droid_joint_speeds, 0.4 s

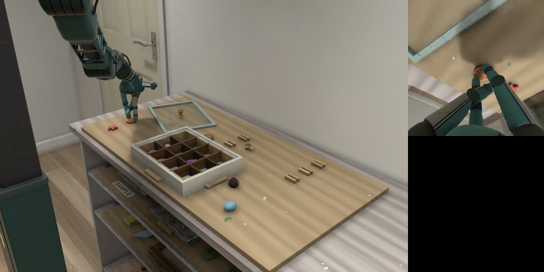R joints -55 41 41 -32 -55 -125, 437 428 50, 0 0 -100, -98 -21 0, 37, tips 0 35 135, 19 11 163, -20 11 163. Torso joints 792. Base. Camera -257 -938 694, 54 71 -45, 79 -61 -1

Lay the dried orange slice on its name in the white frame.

[0.00, -0.02, 0.09, 0.03, -0.06, -0.04, 0.85, 0.000, 0.000, 0.000, -0.007, -0.004, -0.003, -0.002, 0.002, 0.003, 0.000, 0.000, 0.000, 0.000]
